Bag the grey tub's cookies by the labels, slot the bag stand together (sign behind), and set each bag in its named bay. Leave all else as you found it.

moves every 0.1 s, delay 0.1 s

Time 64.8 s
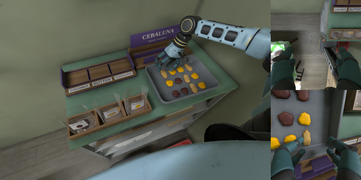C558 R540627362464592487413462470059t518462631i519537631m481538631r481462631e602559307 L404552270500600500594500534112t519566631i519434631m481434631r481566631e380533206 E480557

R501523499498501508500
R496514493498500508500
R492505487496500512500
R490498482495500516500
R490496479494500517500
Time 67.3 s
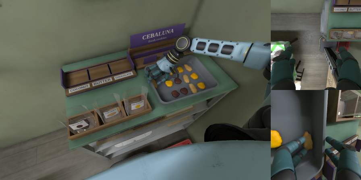C558 R525634349454587484417451472046t518468630i519530631m481530631r481470631e602562306 L404553270500600500594500534112t519566631i519434631m481434631r481566631e380533206 E480557

R497506508508500477500t500504500i500495500m500495500r500505500
R499506506508500479500t500503500i500499500m500499500r500501500
R500503504506500485500t500503500i500495500m500495500r500505500
R500502501t500500501i500502500m500501500r500499500
Ri500502500
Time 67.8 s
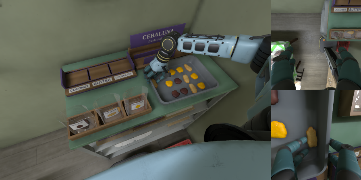C558 R525636351478597492408476469041t518470631i519528631m481528631r481472631e596561312 L404553269500600500594500534112t519566631i519434631m481434631r481566631e381533206 E480557

hold
hold
R501499500
R500499501
R499501501t500500499e496498503
R497502500
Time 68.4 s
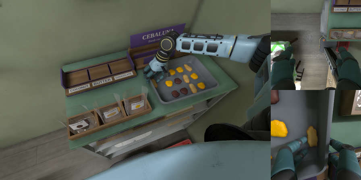C558 R524636352478597492408477469044t518470631i519530631m481529631r481470631e595561312 L404553270500600500594500534112t519566631i519434631m481434631r481566631e380533206 E480557

R496503499
R495502498
R495502497
R495503497
R496503498500500500500
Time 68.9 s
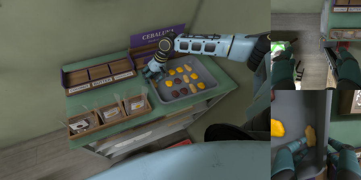C557 R523637352479597493408477469045t518469631i519530631m481529631r481470631e594560313 L404553270500600500594500534112t519566631i519434631m481434631r481566631e380533206 E480557

R496502498t500501501
R491496496r500500501
R485490494t500502500i500496500m500496500r500504500
R481484492t500502500i500500501m500501500r500500501
R481482492i500501500m500501500r500499500
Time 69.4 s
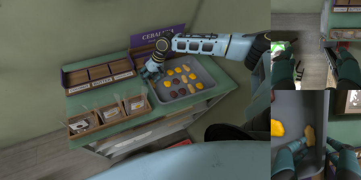C558 R519635351479597492408478469043t518469631i519529631m481528631r481471631e593560314 L404553270500600500594500534112t519566631i519434631m481434631r481566631e380533206 E480557

R484485492
R487489494
R490491496
R492492497
hold
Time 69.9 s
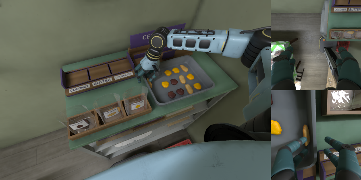C558 R513630348479597493408478469044t518470631i519530631m481530631r481470631e590559316 L404553270500600500594500534112t519566631i519434631m481434631r481566631e380533206 E480557

R498496498
hold
hold
hold
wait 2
R511501500501500507500t500505500i500495500m500495500r500505500
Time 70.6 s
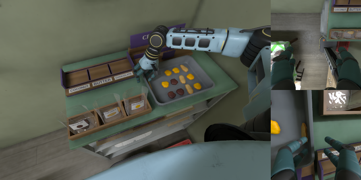C558 R513629348479597492408477469044t518470631i519530631m481530631r481470631e590559316 L404553269500600500594500534112t519566631i519434631m481434631r481566631e380533206 E480557

R520502501501500514500
R523508502499500520500t500505500i500495500r500505500
R519513503496500520500t500501500i500499500m500499500r500502500
R517516505495499517500t500504499i500494499m500494499r500507499
R518515507496499512500t500501500i500497500m500498500r500502500
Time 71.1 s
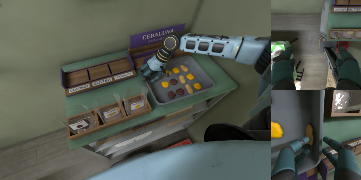C557 R518631349459591491414458469034t518475631i519526631m481525631r481475631e598561310 L404553270500600500594500534112t519566631i519434631m481434631r481566631e380533206 E480557

R519510507498498508500t500503499i500495499m500496499r500505499
R520505506t500500501i500500501m500499500r500499500
R521502506500498501500r500499500
R520502506t500499500
R514502504i500499500m500500501
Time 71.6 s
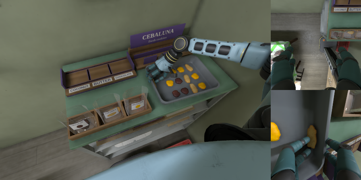C558 R526635352452587487419450469031t518477631i519524632m481523631r481477631e602563306 L404553270500600500594500534112t519566631i519434631m481434631r481566631e380533206 E480557

R508502502500499500500
Ri500498499
hold
R500500499
Rt500504500m500494499r500504500
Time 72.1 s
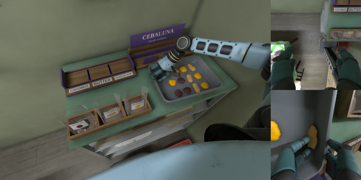C558 R529636353452587486420450468031t518477631i519524631m481523632r481477631e603563305 L404553270500600500594500534112t519566631i519434631m481434631r481566631e380533206 E480557

hold
Rt500504500i500499500r500504500
Rt500499500m500499500r500501500
Rt500502499i500494498m500495498r500504498
Rt500503499i500493498m500494498r500505498
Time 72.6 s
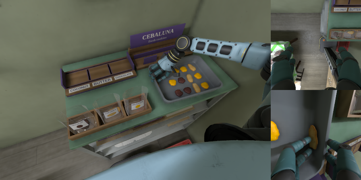C558 R529636353452587486420450468025t518480631i519522631m481519631r481481630e603563306 L404553270500600500594500534112t519566631i519434631m481434631r481566631e380533206 E480557

Rm500494498
Rm500495499r500503499
Rt500503500i500497500r500502500
hold
Rt500503499
Rr500501500
Rm500497499
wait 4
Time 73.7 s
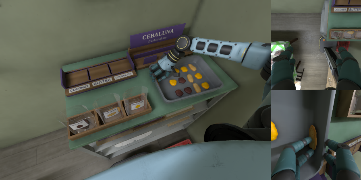C558 R529636353452587486420450467020t518482630i519518630m481515630r481487629e603563306 L404553270500600500594500534112t519566631i519434631m481434631r481566631e380533206 E480557

hold
hold
hold
hold
hold
hold
hold
Rm500498499
Ri500497499
Rm500498500
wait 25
R498502498504501494500t500501500i500499500m500499500e498494503
R495503496508502487500t500501500i500501500m500501500
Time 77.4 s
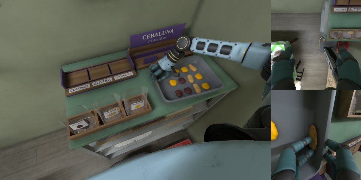C558 R529636353452587486419450468019t518482630i519518630m481514630r481487629e603563306 L404553270500600500594500534112t519566631i519434631m481434631r481566631e380533206 E480557

R493504495511502481500t500499500r500499500
R492505495511501479500
R493504497510500479500i500499500
R494503497509500480500i500499500
R495500498
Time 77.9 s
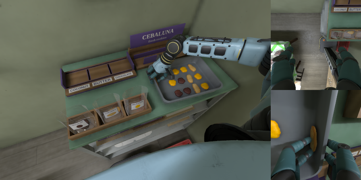C557 R527637352476597499410478464020t518482630i519518630m481515630r481486629e598560310 L404553270500600500594500534112t519566631i519434631m481434631r481566631e380533206 E480557

R496496498503501495500
R497492498502501504500
R498488498502501509500
R499487497501501511500
R499486497499500511500
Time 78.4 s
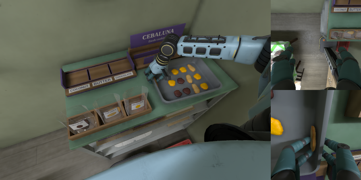C558 R525635351480598504408483464021t519481630i519518630m481515630r481486629e599559310 L404553269500600500594500534112t519566631i519434631m481434631r481566631e381533206 E480557

R498486498497500511500
R498486499496500510500
R498487499496500509500t500501500
R498487498497500507500t500498501i500498501m500497501r500501502
R497490497498500505500
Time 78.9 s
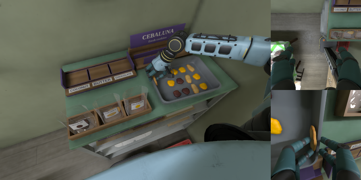C558 R524629351465594501412468465021t519480630i519517630m481515630r481486629e603559306 L404553270500600500594500534112t519566631i519434631m481434631r481566631e380533206 E480557

R496493497i500497501m500497501
R495496497i500496501m500496501r500503501
R496498498i500495500m500495500r500504500
R497499498i500495500m500494500r500505500
R498499498i500494500m500494500r500505500
